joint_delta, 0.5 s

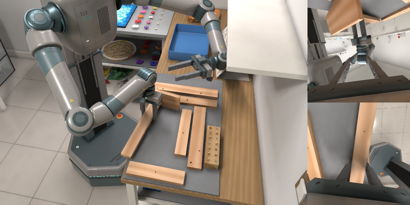R joints 56 18 -81 112 59 -97 -21, 452 2 832, -1 4 -100, -94 -34 0, 50. L joints 64 50 -87 89 -12 76 72, 494 132 1050, -43 -90 1, 90 -43 0, 70. Torso joints 772. Base. Camera 1085 -628 1818, -49 51 -71, 73 68 -1

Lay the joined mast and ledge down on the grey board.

R495503499500494508497490 L500500500500500500500500 B500500500
